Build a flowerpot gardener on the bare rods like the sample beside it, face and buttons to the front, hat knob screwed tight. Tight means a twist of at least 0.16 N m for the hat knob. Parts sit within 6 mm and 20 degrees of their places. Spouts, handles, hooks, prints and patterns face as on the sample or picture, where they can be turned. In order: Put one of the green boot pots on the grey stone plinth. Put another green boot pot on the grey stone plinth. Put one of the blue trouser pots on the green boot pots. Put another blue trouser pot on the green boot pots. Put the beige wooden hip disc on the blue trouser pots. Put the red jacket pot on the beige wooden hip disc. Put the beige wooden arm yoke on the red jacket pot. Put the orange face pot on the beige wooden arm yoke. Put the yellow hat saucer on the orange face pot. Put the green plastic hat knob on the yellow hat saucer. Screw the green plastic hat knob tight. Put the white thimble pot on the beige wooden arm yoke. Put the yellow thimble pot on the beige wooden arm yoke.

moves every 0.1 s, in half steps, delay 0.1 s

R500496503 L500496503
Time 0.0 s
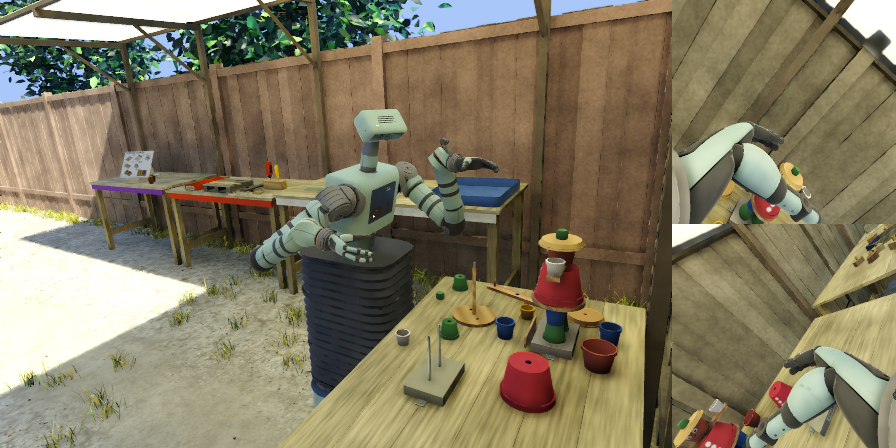C517 R518602533600508498497522402080t513490603i518589604m503590605e431630603 L613568597489508401401495510081t513510603i518411604m503410605e609633663

R504502505498498501500t500506501i500494501m500494500
R511510504498496504500t500511501i500489501m500489500
R522524506497492510500t500508502i500495501m500496500
R534538509495488514500t500521501i500488501m500492500
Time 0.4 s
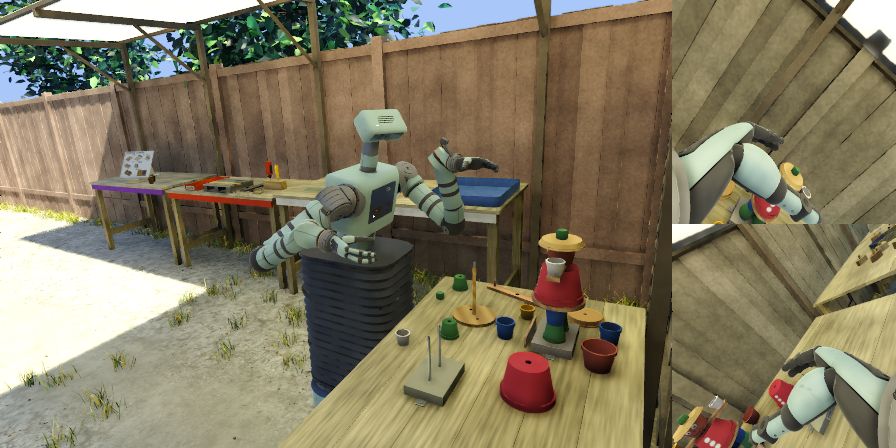C517 R520605533599510501498521402071t513497605i518580606m503582605e431631603 L613568597489509401401495510081t513510603i518411604m503410605e609633663

R546552511495484516500t500502500i500498500m500496500
R557566513491480522500t500509500i500493500m500496500
R564574515491478524500t501522497i499484499m500491499e527522463
R566576516489478526500t500495499i500503499m500501500
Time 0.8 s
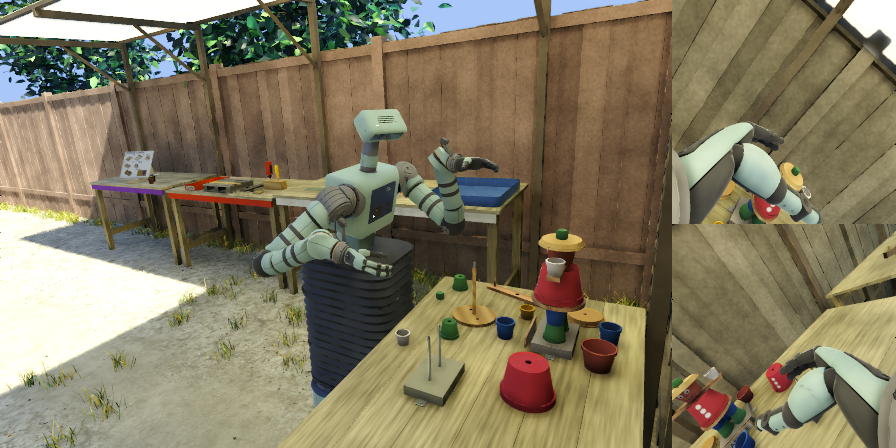C517 R533621536595526514511515402048t513512606i517570606m503576605e436635596 L613568597489509401401495510081t513510603i518411604m503410605e609633662

R568576514488478524500t500488499m500502500
R566576516486478525500
R566578516486480525500
R566578516485480524500m500501500
